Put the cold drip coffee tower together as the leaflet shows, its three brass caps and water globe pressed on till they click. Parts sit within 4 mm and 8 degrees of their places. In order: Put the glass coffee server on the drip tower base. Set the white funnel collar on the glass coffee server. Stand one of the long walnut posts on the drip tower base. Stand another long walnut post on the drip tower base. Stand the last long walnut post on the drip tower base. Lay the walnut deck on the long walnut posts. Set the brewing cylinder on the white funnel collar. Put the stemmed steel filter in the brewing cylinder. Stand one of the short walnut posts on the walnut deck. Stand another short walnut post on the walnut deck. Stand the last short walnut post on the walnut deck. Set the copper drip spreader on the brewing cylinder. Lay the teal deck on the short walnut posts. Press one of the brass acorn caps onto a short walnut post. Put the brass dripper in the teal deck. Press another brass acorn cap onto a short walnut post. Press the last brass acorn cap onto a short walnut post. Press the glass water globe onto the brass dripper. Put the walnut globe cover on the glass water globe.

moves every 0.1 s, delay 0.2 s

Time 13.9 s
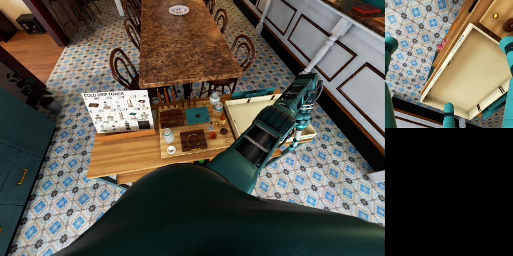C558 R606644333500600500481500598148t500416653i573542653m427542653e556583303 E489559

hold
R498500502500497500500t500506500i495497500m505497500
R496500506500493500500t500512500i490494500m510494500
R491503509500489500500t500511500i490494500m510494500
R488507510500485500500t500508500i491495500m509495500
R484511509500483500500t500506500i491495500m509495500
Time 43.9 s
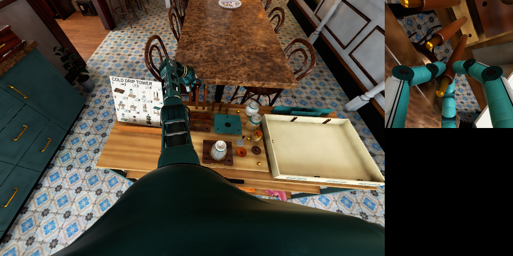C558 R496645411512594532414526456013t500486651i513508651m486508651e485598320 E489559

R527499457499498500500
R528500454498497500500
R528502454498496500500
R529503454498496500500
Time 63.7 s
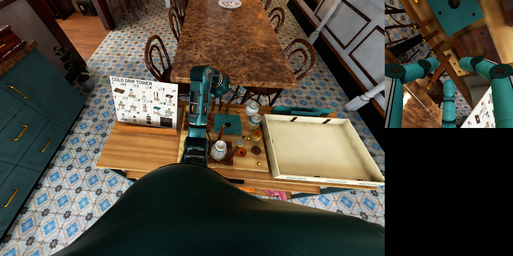C558 R531631379513595528410524462035t500474652i522513652m478513652e503622304 E489559

R484504548502497500500
R486506543502497500500
R490509533
R493510522
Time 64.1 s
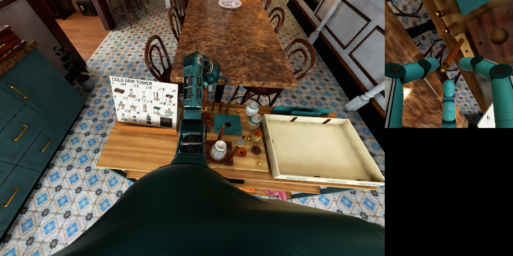C558 R523632400513595530412525459035t500474652i522513652m478513652e499609315 E489559

R497507511
hold
hold
hold
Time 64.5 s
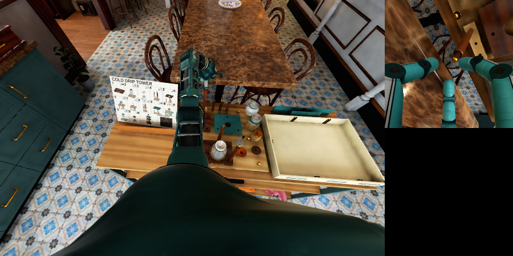C558 R520636410512594531413525458035t500474652i522513652m478513652e498601320 E489559

R500501500
hold
R500505500
R500514500
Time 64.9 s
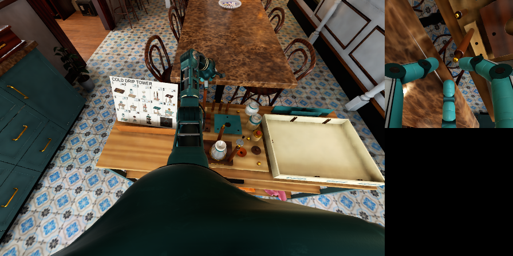C558 R520636410512594532413525458035t500474652i522513652m478513652e498601320 E489559

R500522500
R500524500
R500524500
R500524500
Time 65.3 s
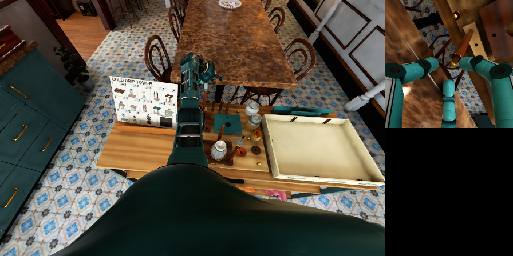C558 R520641410512594531413525458035t500474652i522513652m478513652e498602320 E489559

R499522500
R499519500
R500514500
hold
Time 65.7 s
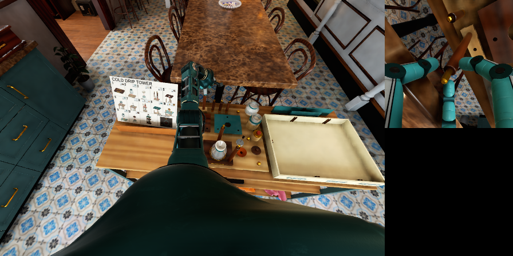C558 R520651410512594531413525458035t500474652i522513652m478513652e498604319 E489559

hold
hold
Rt500505500i495497500m505497500
Rt500510500i491495500m509495500
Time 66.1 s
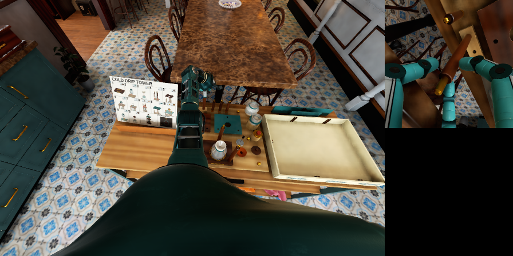C558 R520654410512594532413526458035t500474652i522513652m478513652e498604319 E489559

Rt500511500i490494500m510494500
Rt500502499i496498498m504498498
Rt500511494i484491490m516491490
Rt500522487i472484479m528484479
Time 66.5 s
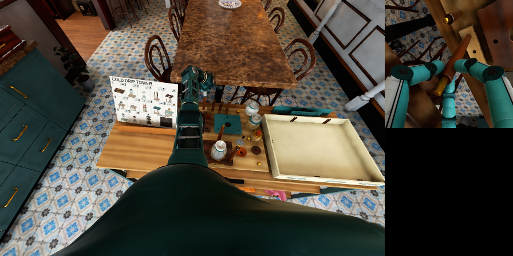C558 R520654410512594532413526458018t500483653i515509653m485509653e498604319 E489559

Rt500528483i466481473m534481473
Rt500526484
hold
hold
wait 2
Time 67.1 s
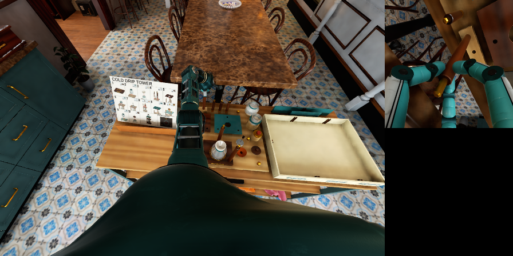C558 R520654410512594531413525458014t500485651i513508651m487508651e498604319 E489559

R500499501
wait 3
R500498500
R500491500e500493499
R500483500e500484499
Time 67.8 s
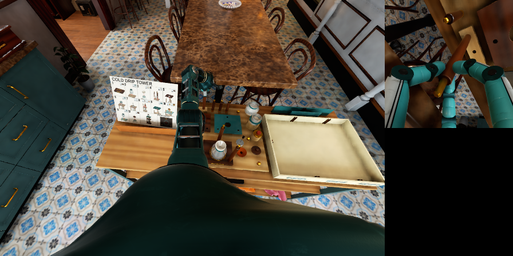C558 R520654410512594531413525458014t500485651i513508651m487508651e498603319 E489559

R500476501501500499500e500479499
R500477500e500481499
R500482499e500482499
R500491499e501487499
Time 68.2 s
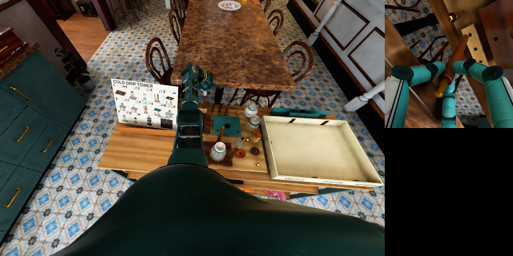C558 R520653411513594532413526458014t500485651i513507651m487508651e498603319 E489559

hold
hold
hold
Ri468482474
